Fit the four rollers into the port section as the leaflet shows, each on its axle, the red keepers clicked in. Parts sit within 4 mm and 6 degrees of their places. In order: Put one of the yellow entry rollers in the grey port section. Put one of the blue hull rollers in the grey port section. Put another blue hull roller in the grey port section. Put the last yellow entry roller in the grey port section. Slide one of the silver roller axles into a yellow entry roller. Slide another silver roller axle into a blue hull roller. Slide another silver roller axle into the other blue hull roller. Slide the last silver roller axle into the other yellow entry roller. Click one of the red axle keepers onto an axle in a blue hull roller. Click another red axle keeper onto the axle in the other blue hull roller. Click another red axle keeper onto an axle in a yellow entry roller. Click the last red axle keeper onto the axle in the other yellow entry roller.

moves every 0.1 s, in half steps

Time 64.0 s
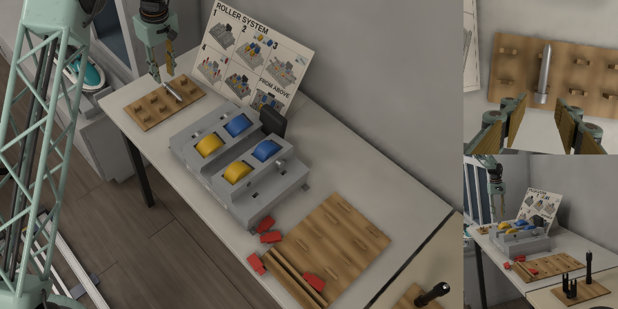C556 R449748514500600499424499434047e432598418

R495510503
hold
hold
R502500499
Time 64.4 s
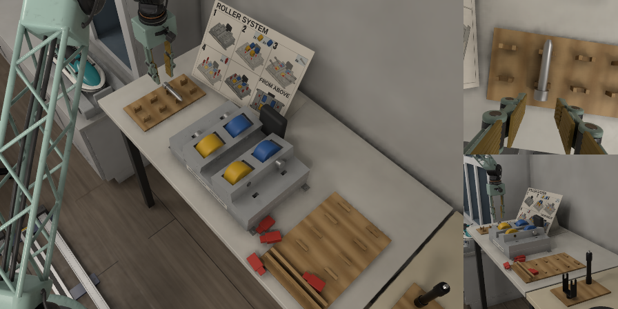C556 R448749514500600500425500434047e432598418

hold
hold
R500510500
R502522499
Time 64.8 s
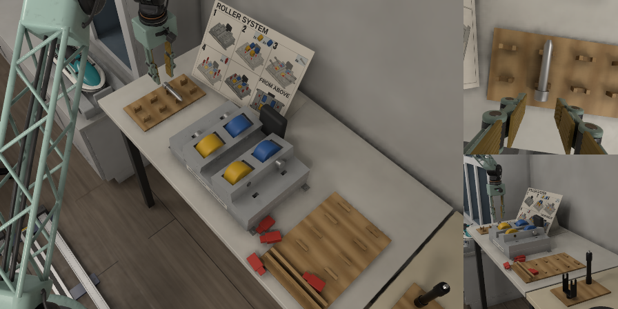C556 R449750514500600500425500434047e432598418

R503538501
R503542501500502500500
R501536502
R500522500502500499468
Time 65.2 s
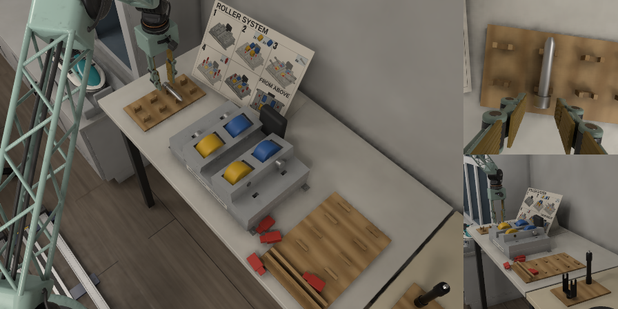C556 R449758514500600500424499435047e433603421

R499510498
R500504500
hold
R500502500
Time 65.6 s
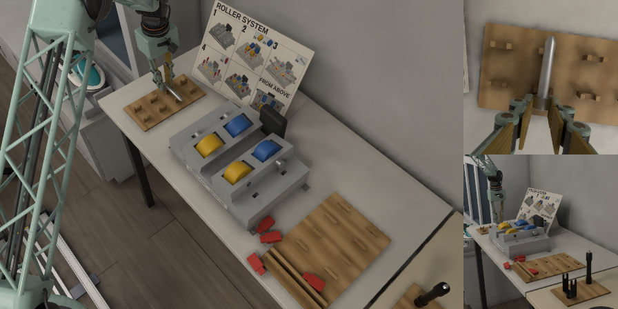C556 R449759514500600500424500435025e433604421

hold
hold
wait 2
R500492500
R501476497
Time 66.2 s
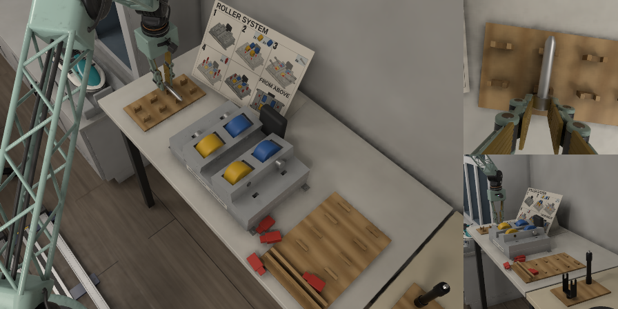C556 R449759514500600501424500435024e433603421

R509448486
R518428473
R533418451
R548422431496496500500
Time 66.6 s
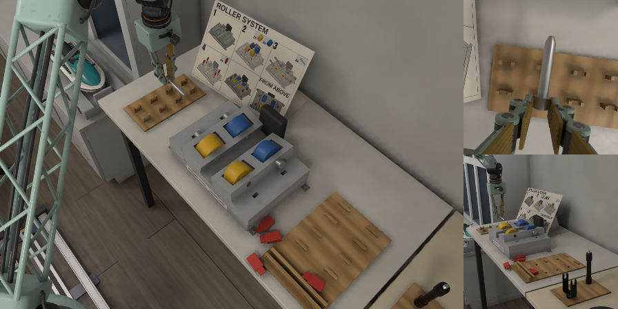C556 R454743506500600502424502434024e434591413

R559432413495482498500
R565442404494468496500
R570452396491450496500
R571458394490434494500
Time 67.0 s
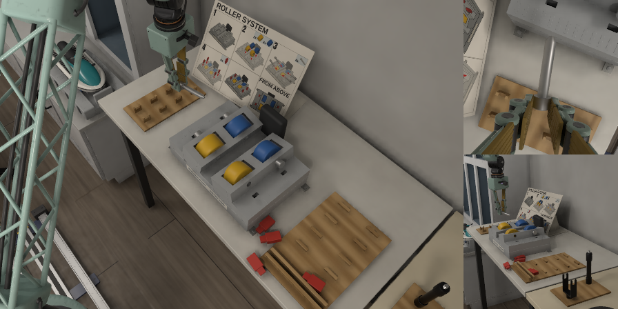C556 R468732485502600502448503415024e440575398

R571464394487428493500
R571466394487428493500
R573470393486428494500
R572474391484426495500
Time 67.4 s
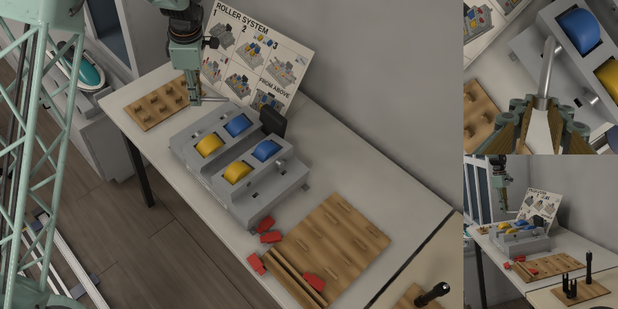C556 R484725462506600499501499400024e446563383

R572476391484426495500
R572480391484428495500
R572482391483428498500
R571484394483428498500
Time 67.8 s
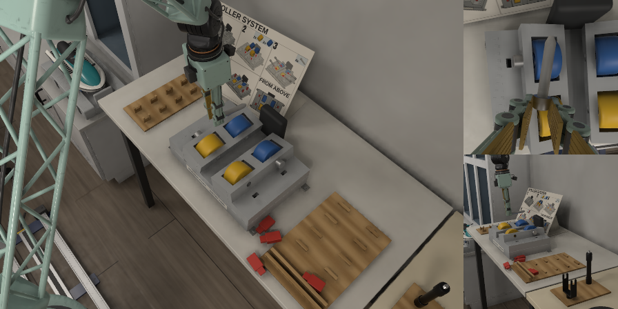C556 R499721439510599496554491416024e452555369

R570488396484430499500
R569490395482430500500
R569492397482432500500
R567494398482432500500
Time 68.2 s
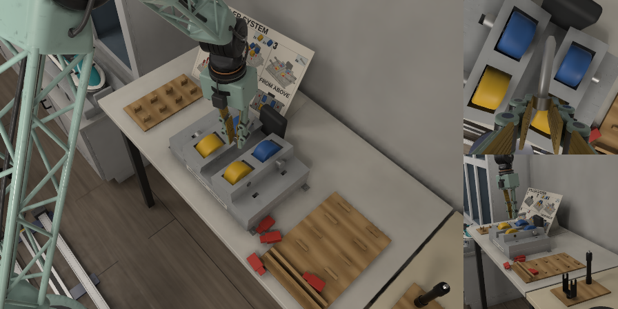C556 R513719419511599492585487450024e458550357

R567500398483432502500
R568504400484434504500
R568508400484434504500
R565514399484432504500
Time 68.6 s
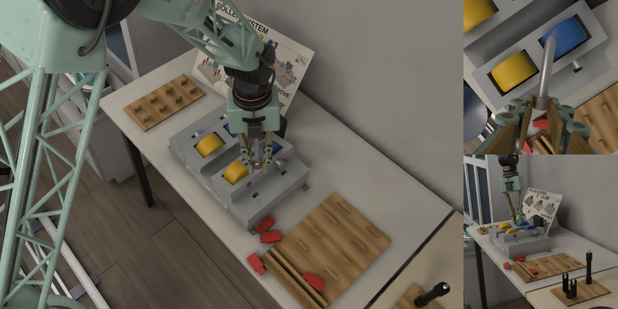C556 R529720395512599489599489506024e465548348

R562522403484432504500
R554532414487436505500
R544542428487442505500
R528550454488452504500
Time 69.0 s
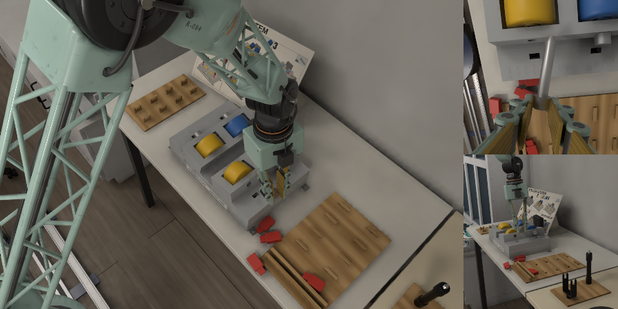C556 R539728377513598486586496551024e474550342

R512550476490462503500
R503540489492474502500
R503524496496484500500
R502510499498492501500
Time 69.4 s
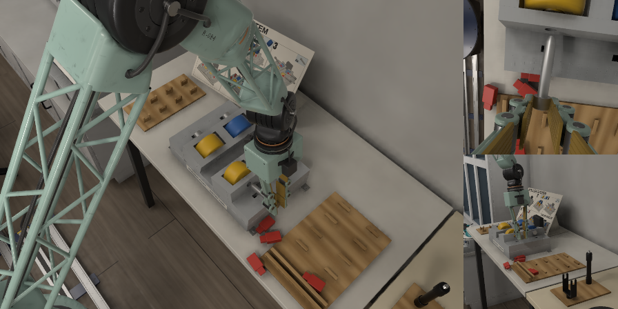C556 R540735375514598484577500564024e480554346

hold
hold
hold
R496500505
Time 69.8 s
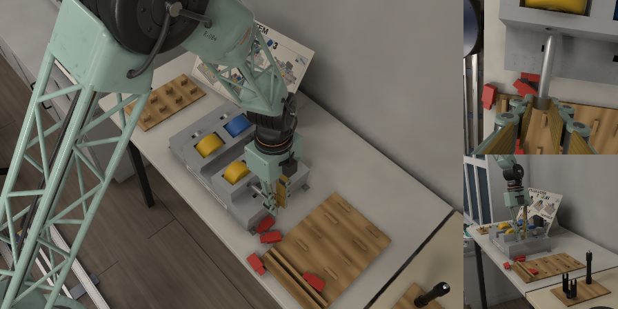C556 R540736375514598484576500565024e480554346

R491502509500498500500
R486504516
R481504523
R476506528501500502500
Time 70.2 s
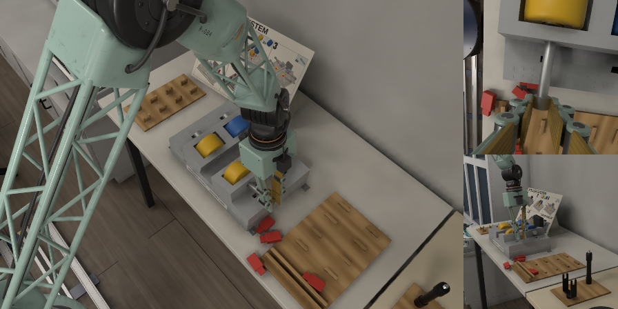C556 R537737379514598484575500566024e479555349

R476506528
R474508529
R470508533
R469508536
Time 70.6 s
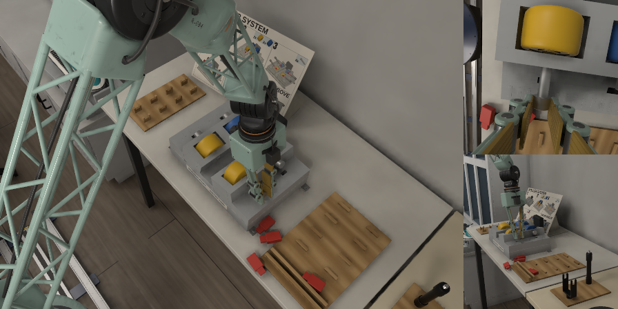C556 R531738386514598484575500566024e476556353

R471508535
R474508529504500503500
R479506524
R484504517
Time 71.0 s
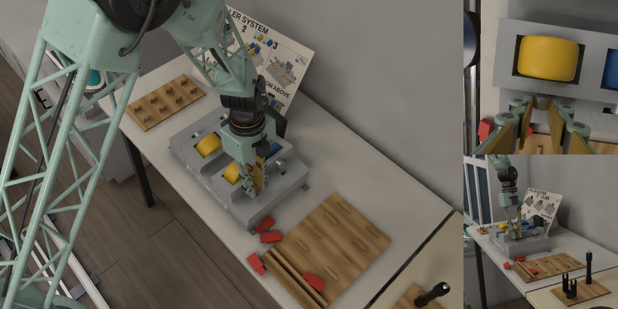C556 R526740392514598484575500566024e474557358

R489502513
hold
hold
hold
R499498503
